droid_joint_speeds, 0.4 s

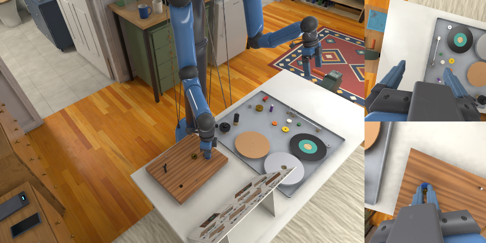R joints 24 11 82 3 -91 -63, 477 -379 68, 4 3 -100, 63 -78 0, 13. L joints 6 10 122 0 -109 0, 524 260 284, 38 4 -92, 10 -99 0, 94. Torso joints 817. Base. Camera 1046 -868 1109, -58 36 -73, 59 81 -6

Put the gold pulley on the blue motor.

[0.00, 0.02, -0.10, 0.00, 0.08, -0.01, 0.99, -0.01, 0.01, -0.02, -0.01, 0.00, 0.01, 0.00, -0.001, 0.000, 0.000, 0.000]
